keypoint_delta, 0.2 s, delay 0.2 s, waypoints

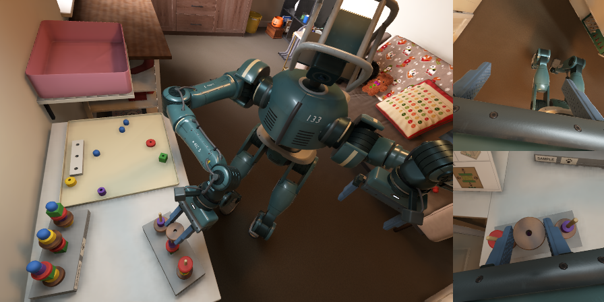R -34 603 213, -52 77 -37, -58 -1 81, 45. L 437 458 245, 0 100 0, -81 0 58, 110. Base. Camera 778, 13 76 64, 98 -17 0

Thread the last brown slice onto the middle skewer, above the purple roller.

R492508494495500508505500492 L501500500 B500500500
